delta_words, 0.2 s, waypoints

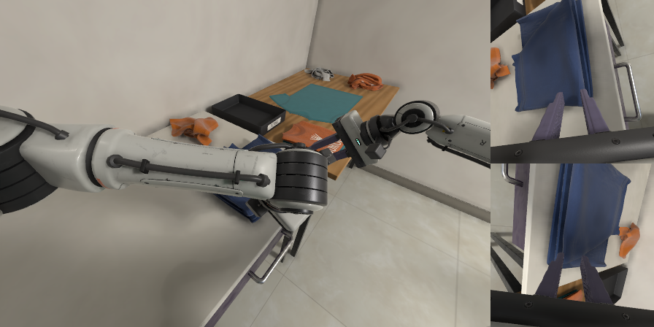R 190 373 452, -57 72 40, -55 -69 47, 32. L 29 371 296, -11 82 56, 66 48 -57, 32. Base. Head -14 41. Camera 1293, 0 66 75, 100 0 0

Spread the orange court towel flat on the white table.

R right 2 up 6 near 1 tipnear 1 tipright 1 L up 6 near 2 tipnear 1 tipright 1 B500500500 E499500
